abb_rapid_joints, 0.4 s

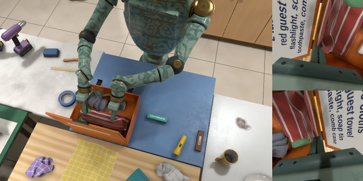R joints 57 18 -42 70 59 -86 -42, 668 -160 207, 54 14 -83, 83 10 55, 2. L joints 72 -2 -73 54 58 -83 -4, 652 -9 201, 56 0 -83, -82 -10 -56, 2. Torso joints 410. Base. Camera 1025 304 1368, -43 -20 -88, -38 92 -2
T_ROB_R: MoveAbsJ [57.3,17.6,-42.0,70.4,59.0,-86.0,-41.7], vmax, fine, tool0;
T_ROB_R: g_MoveTo 2.2;
T_ROB_L: MoveAbsJ [72.2,-1.9,-72.6,53.7,57.9,-83.3,-3.6], vmax, fine, tool0;
T_ROB_L: g_MoveTo 2.2;
Set_torso [410.4];
Set_base [0.0,0.0,0.0];

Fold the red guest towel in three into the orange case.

T_ROB_R: MoveAbsJ [57.2,17.5,-42.1,70.1,58.3,-84.8,-42.2], vmax, fine, tool0;
T_ROB_R: g_MoveTo 2.4;
T_ROB_L: MoveAbsJ [72.0,-2.0,-72.8,53.3,57.1,-82.2,-3.8], vmax, fine, tool0;
T_ROB_L: g_MoveTo 1.7;
